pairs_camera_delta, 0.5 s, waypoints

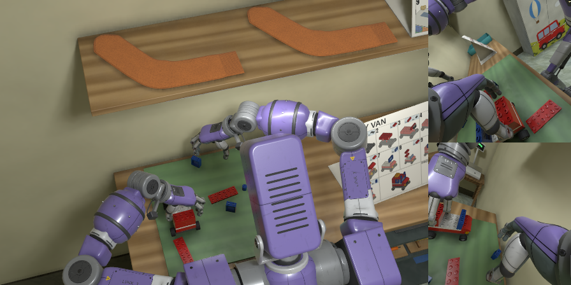R -9 34 1730, 0 59 81, -97 -19 14, 75, tips 15 2 124, 24 91 125, 6 92 125, -10 40 66. L -90 217 1661, -2 59 81, -96 22 -18, 74, tips 15 -2 124, 24 -92 125, 7 -91 125, -10 -40 66. Base. Camera 2361, 0 -59 -81

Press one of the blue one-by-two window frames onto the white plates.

R: position x=+0 y=+0 z=+0 grip=+1 thumb thumb_x=+0 thumb_y=+0 thumb_z=+0 middle middle_x=+0 middle_y=+0 middle_z=+0 ring ring_x=+0 ring_y=+0 ring_z=-1 | L: position x=+36 y=-35 z=-15 rotation rx=+0.3 ry=-8.9 rz=-13.6 grip=-36 thumb thumb_x=+0 thumb_y=-18 thumb_z=+0 index index_x=+0 index_y=+21 index_z=+0 middle middle_x=+0 middle_y=+20 middle_z=+0 ring ring_x=+0 ring_y=+0 ring_z=+0
